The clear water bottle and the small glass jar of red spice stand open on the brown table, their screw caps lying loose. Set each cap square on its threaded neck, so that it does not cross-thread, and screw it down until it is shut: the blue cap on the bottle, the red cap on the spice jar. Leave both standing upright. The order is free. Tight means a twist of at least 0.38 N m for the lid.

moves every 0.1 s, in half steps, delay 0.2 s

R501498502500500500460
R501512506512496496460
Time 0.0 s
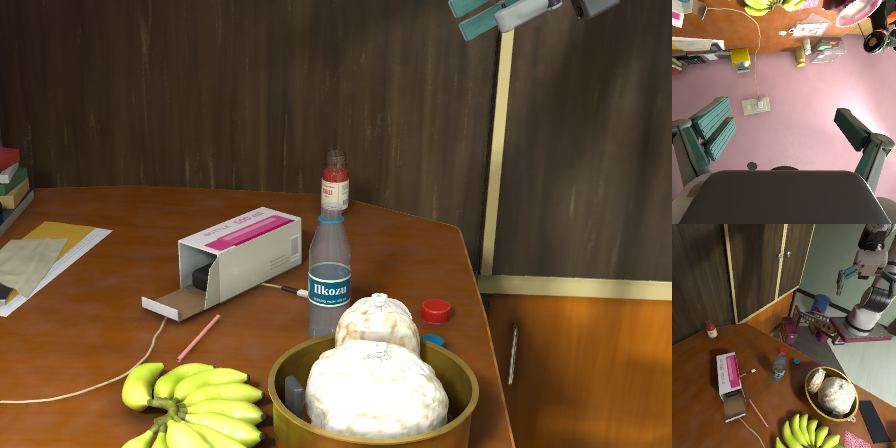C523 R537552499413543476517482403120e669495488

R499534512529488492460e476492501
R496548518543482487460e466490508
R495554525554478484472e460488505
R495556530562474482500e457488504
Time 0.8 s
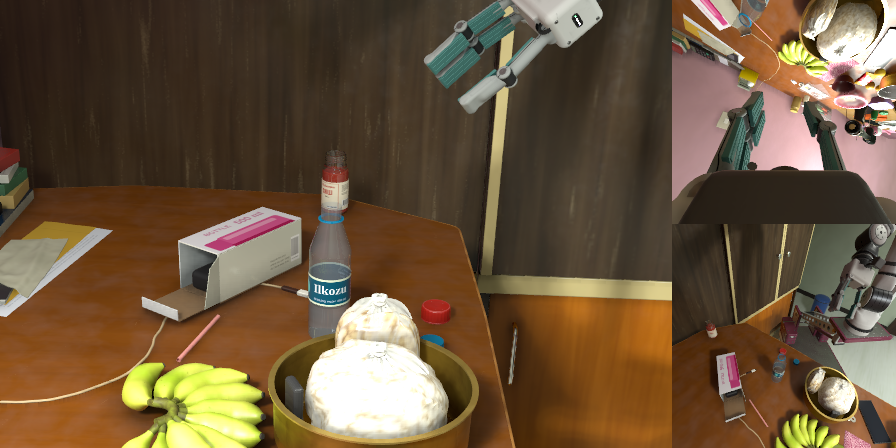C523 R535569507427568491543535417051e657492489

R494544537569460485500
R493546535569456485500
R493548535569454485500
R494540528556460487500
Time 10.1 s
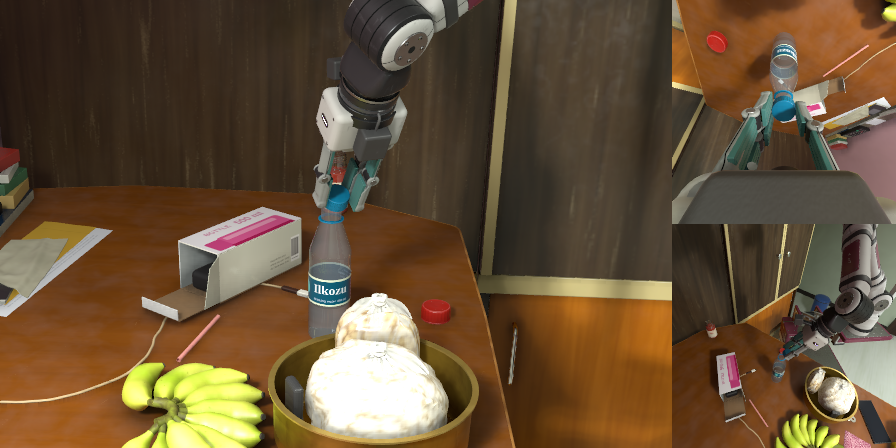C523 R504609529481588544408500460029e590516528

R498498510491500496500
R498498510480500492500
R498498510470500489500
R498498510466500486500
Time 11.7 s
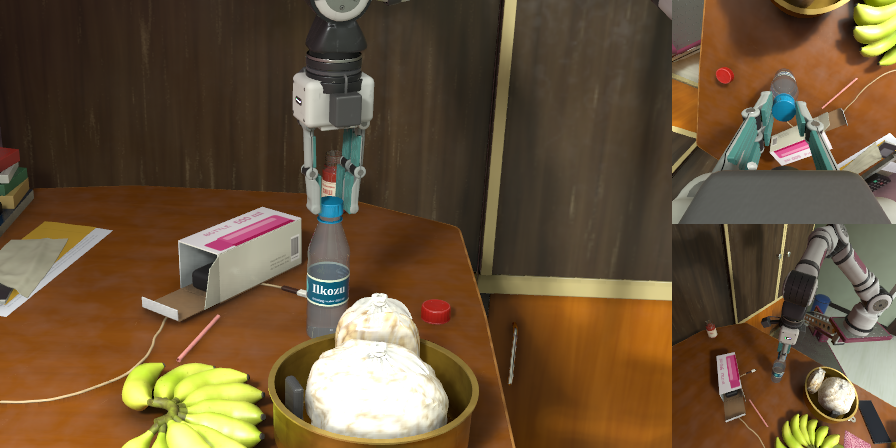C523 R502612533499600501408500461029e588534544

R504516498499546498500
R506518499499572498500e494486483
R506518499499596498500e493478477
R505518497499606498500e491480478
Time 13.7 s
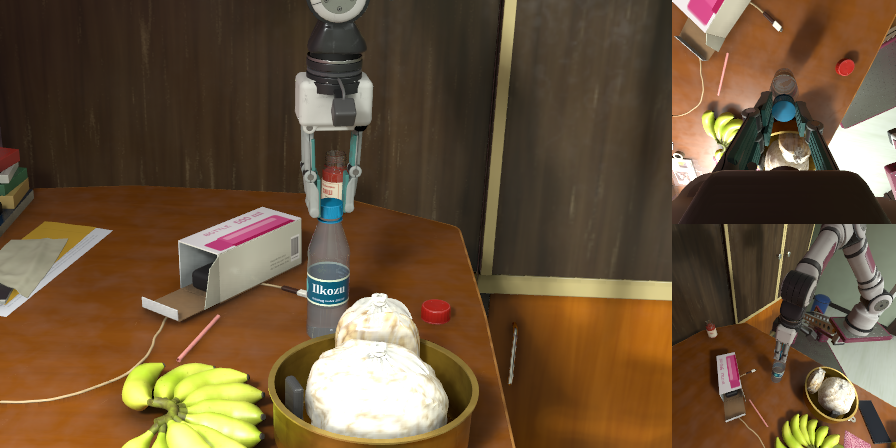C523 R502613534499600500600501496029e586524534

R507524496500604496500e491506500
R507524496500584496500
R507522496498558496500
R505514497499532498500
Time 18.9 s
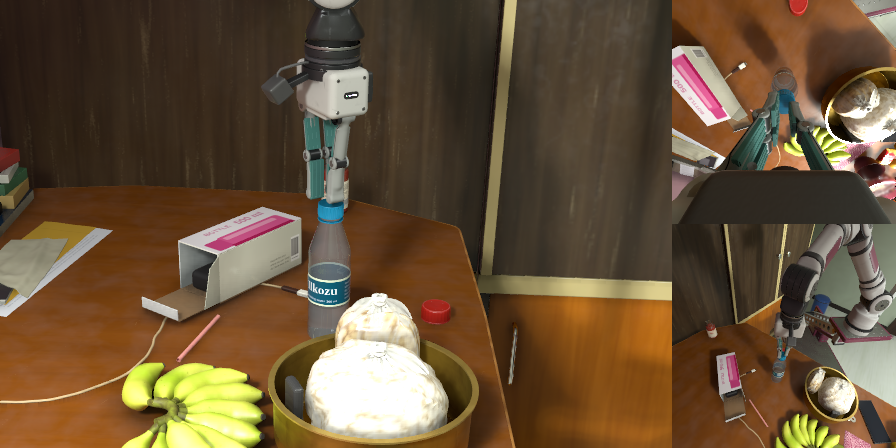C523 R501608534500600500552500415012e585521530

hold
R503474519505500506540
R507454541512500514540
R514452563519500524540
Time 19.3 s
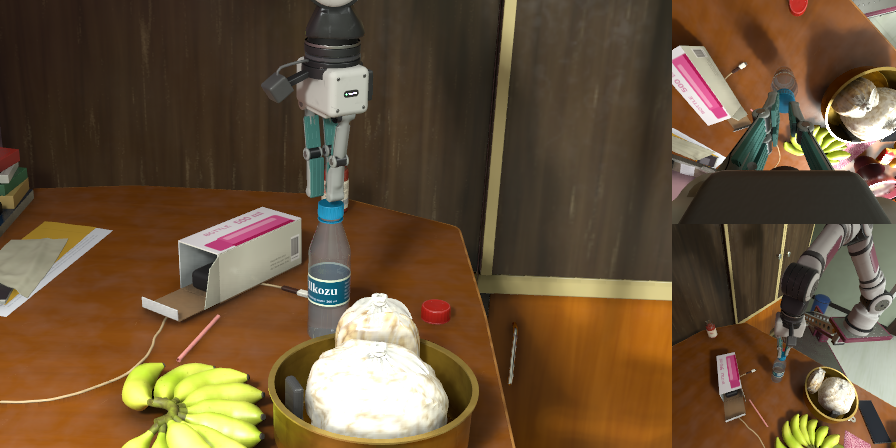C523 R501608534499600500552500415012e585520530

R517466577523500533540
R518482583526500534527
R518496583528498533500
R518508583531486529500
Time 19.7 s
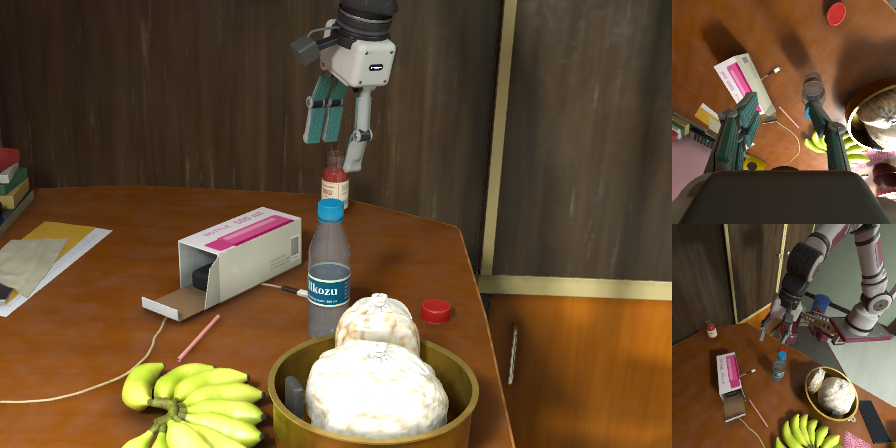C523 R504600551477596518549527417075e600510527

R518516585536474522500
R520522588544464511500e522504518
R520530588547456501500e518518536
R519538591546450488500e516536557
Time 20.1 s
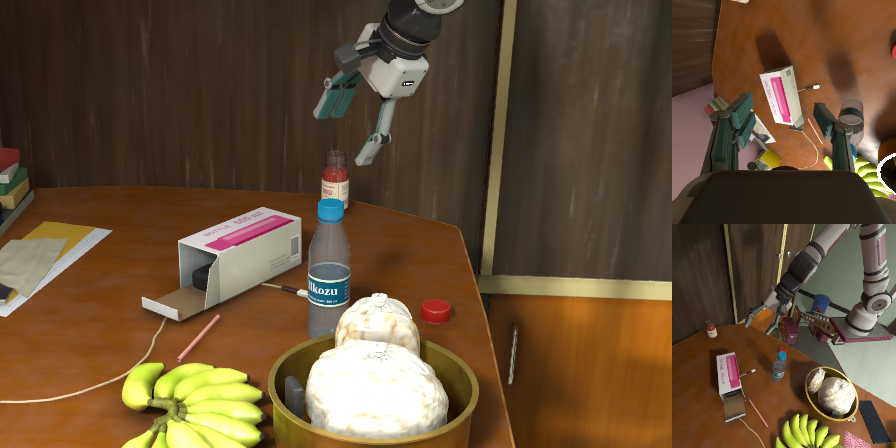C523 R508603570457583536556556438076e607508528

R518542588544448476500e523556580
R516544588542448468500e529576593
R514546589540448464500e528586591
R513550588536448461500e512576568
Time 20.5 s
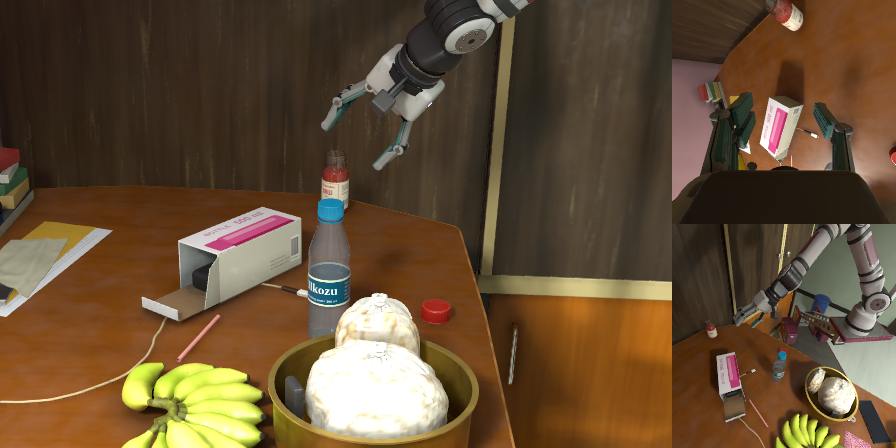C523 R511612587454577544578559479076e611515539

R511552584534448460500e504574556
R507554580534448465500e500574549
R502556580534450469500e501578547
R495558574534454474500e492574538
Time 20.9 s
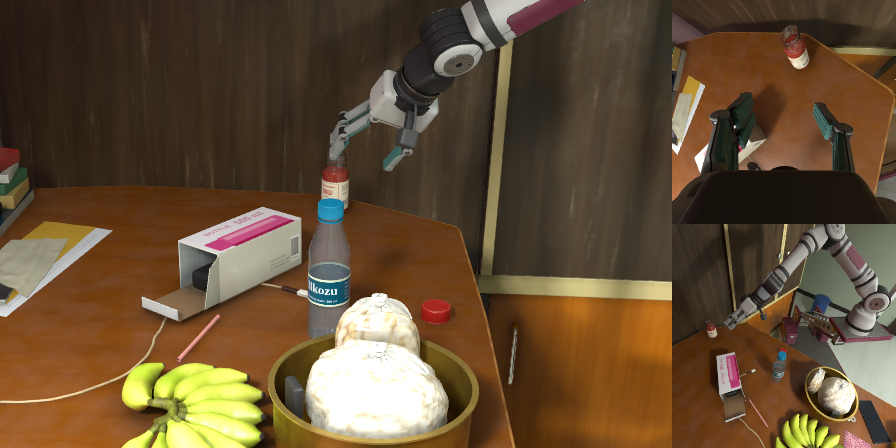C523 R514625608458577548590529532076e614537558

R491556570533460481500
R485546555528470488500
R483534538521480494500
R487518518513490498500
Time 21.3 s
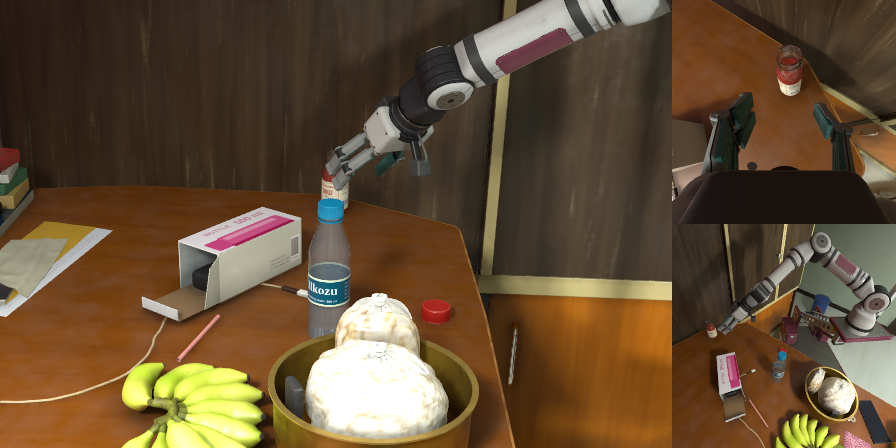C523 R512637622456573552580506560076e612548563

hold
hold
hold
R502496499
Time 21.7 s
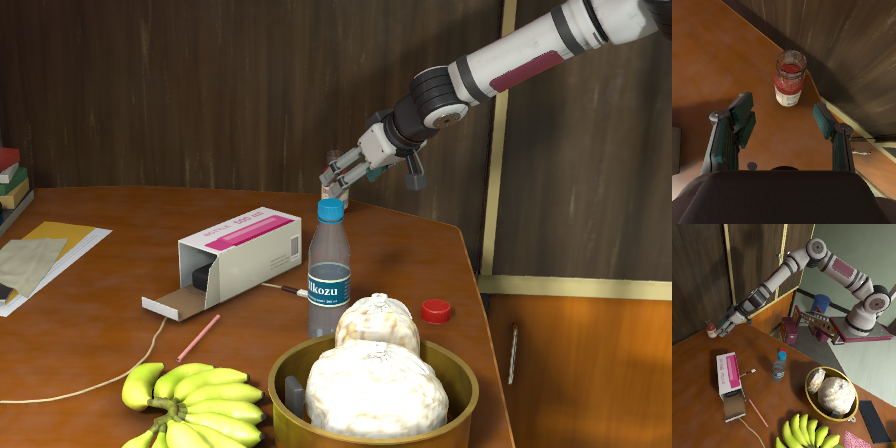C523 R510641626454570554576500565076e610554565

hold
R497502508501500502492
R490510521
R484518531
R478522536
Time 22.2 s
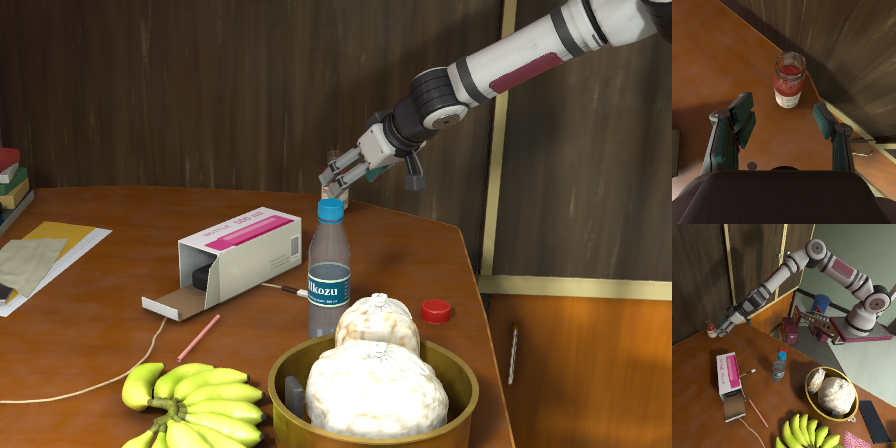C523 R509642627453570554576500565073e610555565

R476518537
R476514532
R482510527
R485506519
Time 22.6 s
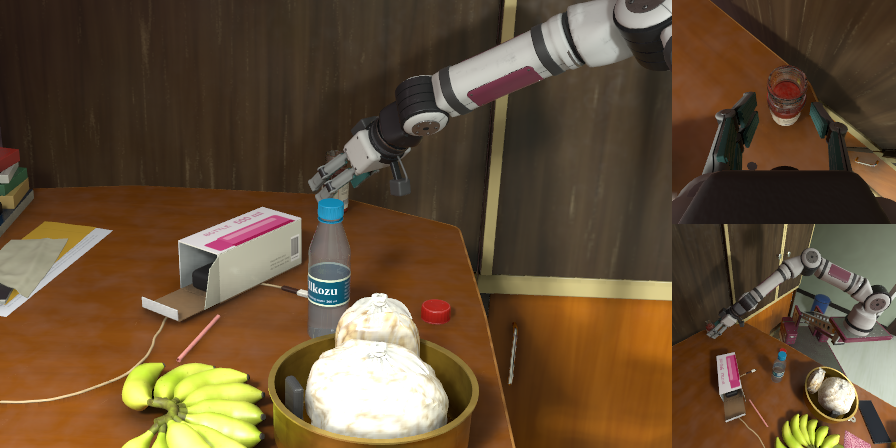C523 R504647636453570554576500565068e602566566

R493500513
R497498504
hold
hold
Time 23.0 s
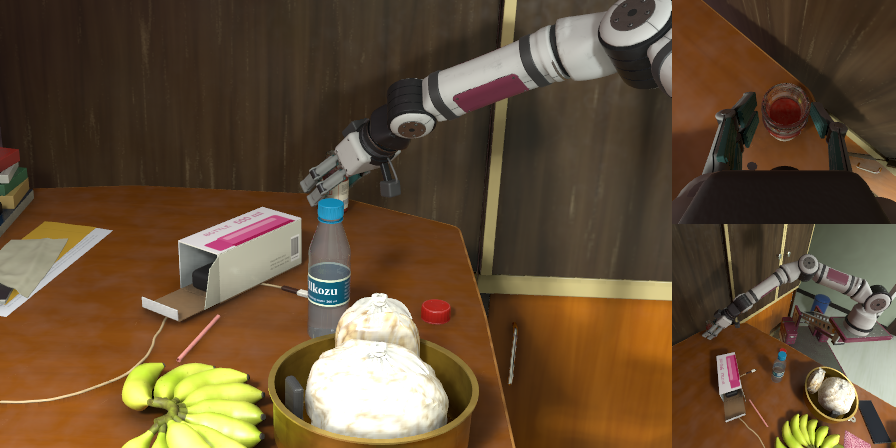C523 R501649639453570555576500565068e600570566

hold
R503496501500500500467
hold
hold
hold
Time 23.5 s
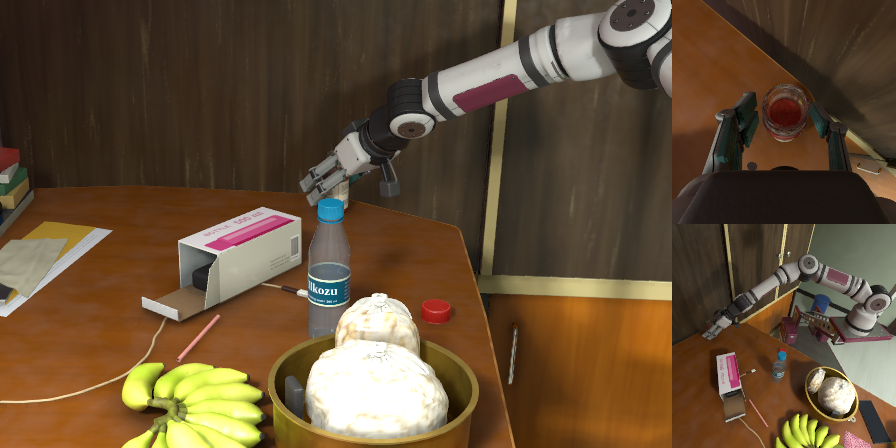C523 R501649639453570555576500565057e600570566

hold
hold
R503488492500500500494e500484496
R508472480
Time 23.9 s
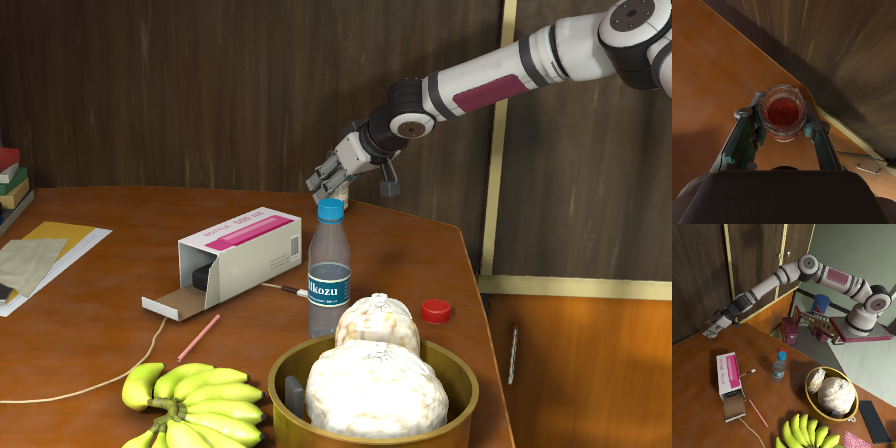C523 R501649639453570555576500565040e600570566

R517460462500498500500
R529462443500496500500
R533468423500494500500
R537476414500494500500
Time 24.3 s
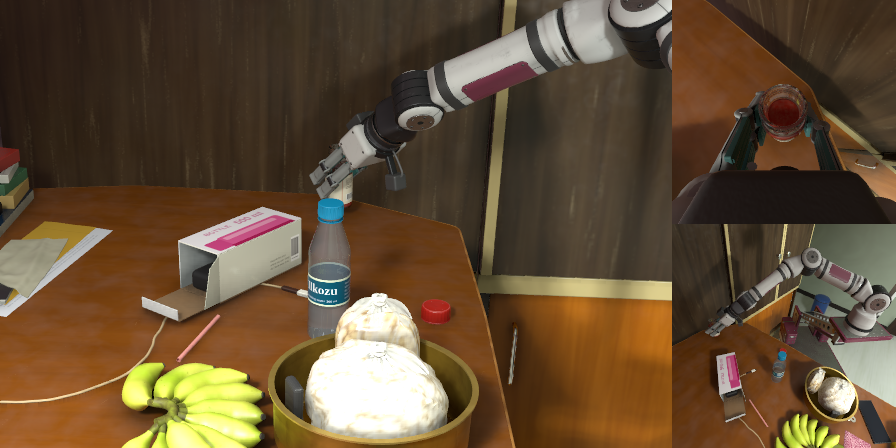C523 R505642631453569554575500566040e604559565

R539484408498494501500
R540490406498494501500e547464496
R540496406500494500500e541472497
R540502406500494500500e538484501
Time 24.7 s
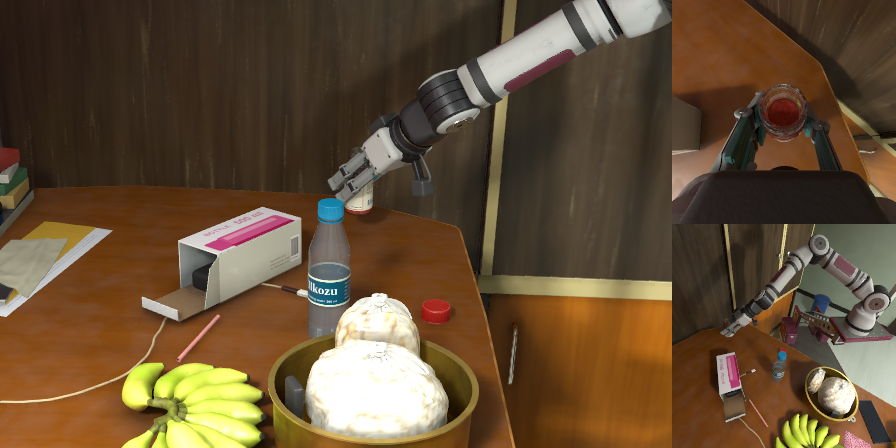C523 R513639612450569552572500569040e616549564

R539506408e535494502
R539512408499496498500e531502504
R533520418500494500500e523510506
R527526435
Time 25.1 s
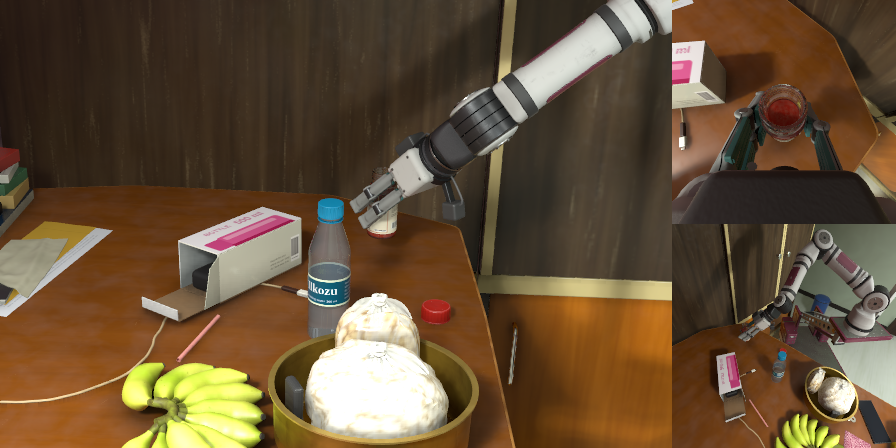C523 R521641591449570550570500572040e624547565

R520526452498496501500
R513524473
R507520487
hold
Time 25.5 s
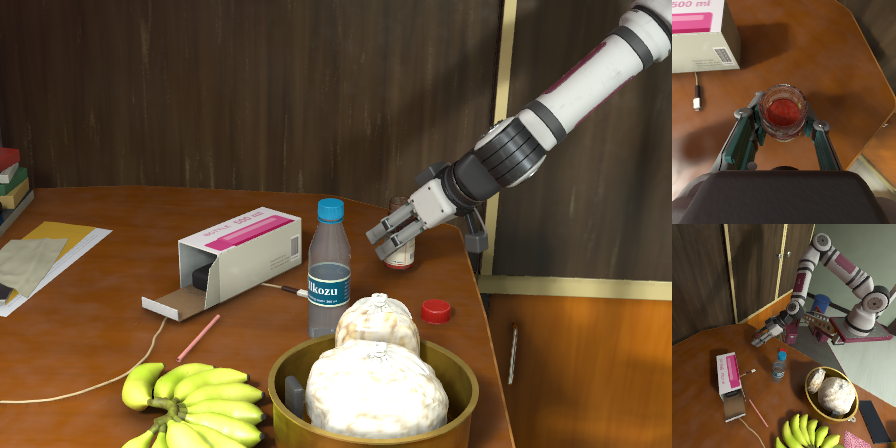C523 R525647581447569548567500574040e626552567

hold
hold
R502496499500500500525
hold
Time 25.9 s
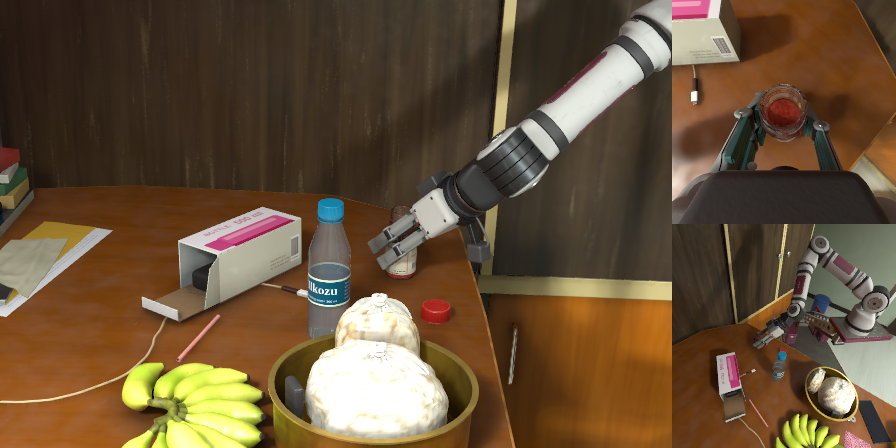C523 R525649580447570548567500574040e626553567

hold
hold
R503496496499500498500
R520486481494500492500
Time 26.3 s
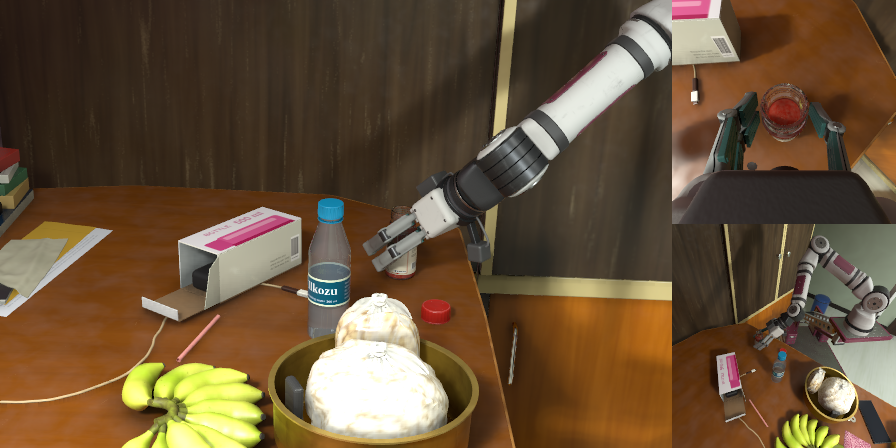C523 R525649580447570548567500574066e626553567

R535476462487498484500e496430471
R539472453484492472500e479400450
R535474451484484463500
R528474454488472459500
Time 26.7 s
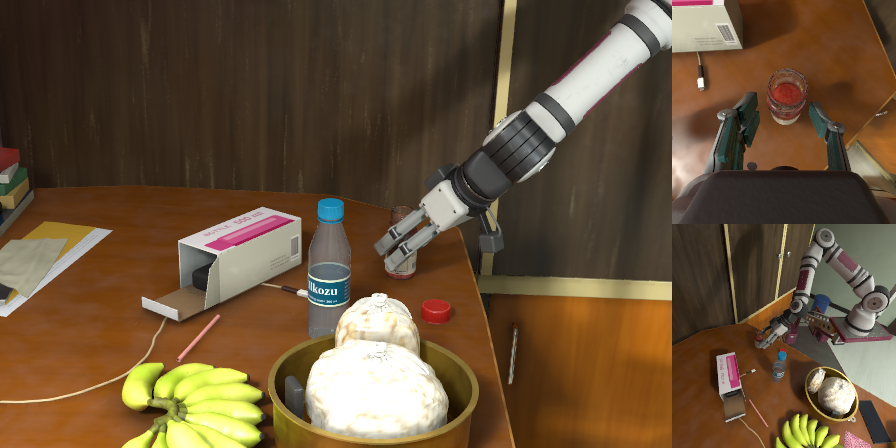C523 R530646575453577543566499575066e626546564

R522476460493462459500
R515480463494456462500e478462466
R512484462494450462500e504502503
R511486461493446463500e511524521
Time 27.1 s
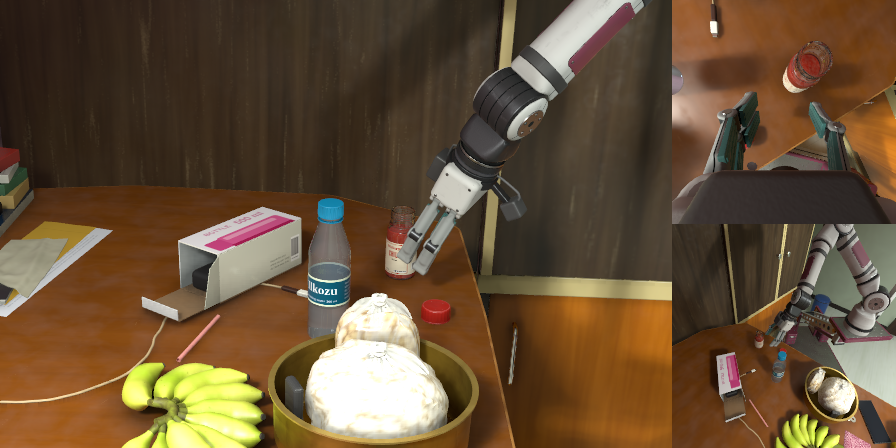C523 R536641564471592527541487590066e618524549

R510486459490442467500
R506490454488438468500
R502496452487438471500
R497502454487444475500
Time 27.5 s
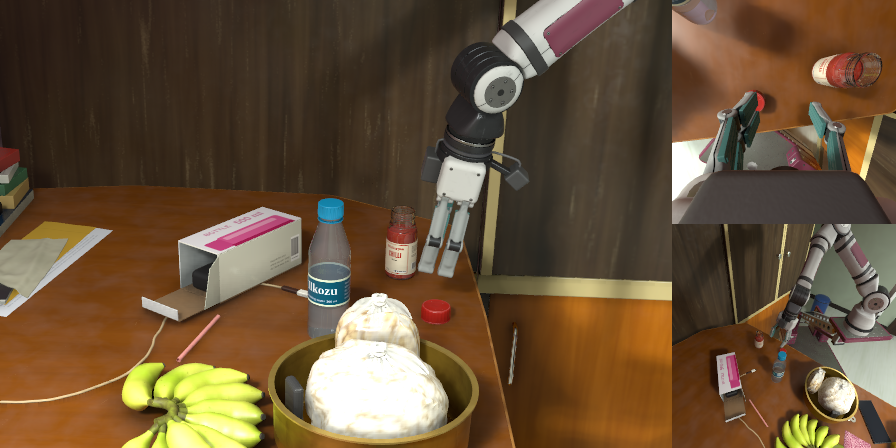C523 R538638555487599511495488599066e618529554

R494506462488456481500
R495508473490470489500
R498502487495488496500
R501498497499498498500
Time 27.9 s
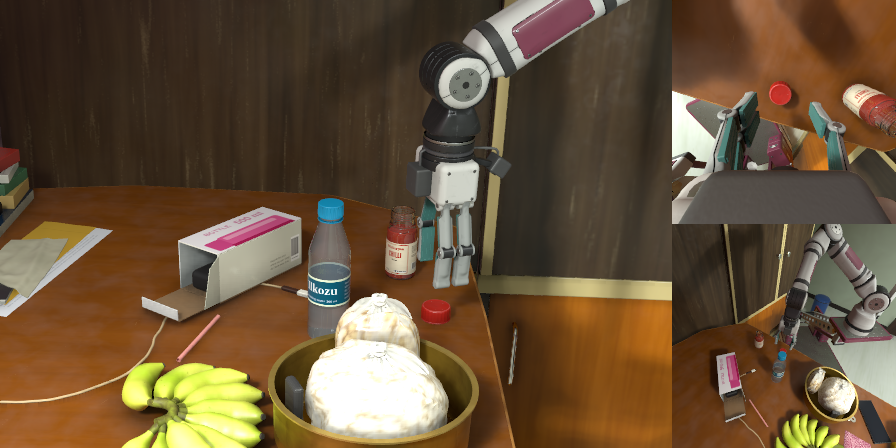C523 R536640547500600500461499592066e613537557

hold
hold
R504518503
R506540504
